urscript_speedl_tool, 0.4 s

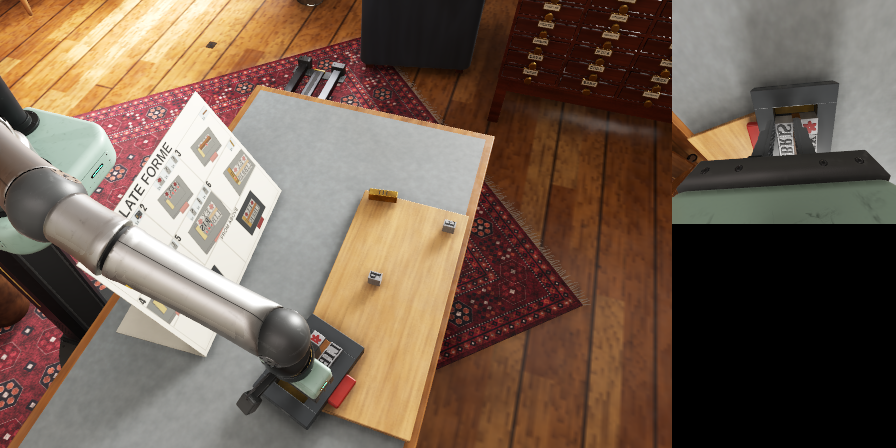R -79 870 306, 5 100 7, -81 0 59, 25. Base. Camera 927, -2 80 59, 100 3 0

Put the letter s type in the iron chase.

speedl(in_tool([-0.005, -0.001, 0.019, 0.00, 0.00, 0.00]), a=5)
rq_move(209)
set_base([0.000, 0.000, 0.000])
